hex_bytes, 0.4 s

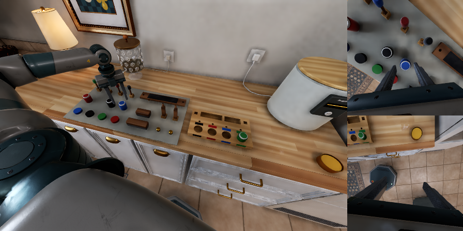R 526 278 -15, 0 100 0, 87 0 -50, 128. L -315 508 550, 0 100 0, 87 0 50, 62. Base. Head 30 50. Camera 1505, 0 77 64, 100 0 0

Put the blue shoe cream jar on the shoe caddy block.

8008008008008008000007F08167FE80080080084D800800800800800
